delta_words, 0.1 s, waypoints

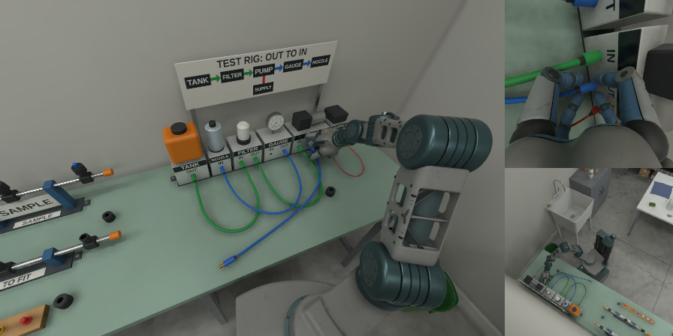R 258 591 667, -28 76 59, 56 -37 74, 33, tips 0 -26 157, 26 0 156, 0 26 157, -27 0 156. Base. Head -4 47. Camera 635, 0 73 68, 100 0 0

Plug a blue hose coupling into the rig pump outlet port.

R right 1 up 3 near 2 tipaway 1 cw 1 tipright 1 close 32t500509496i487500494m500487494r513500494 B500500500 E496497
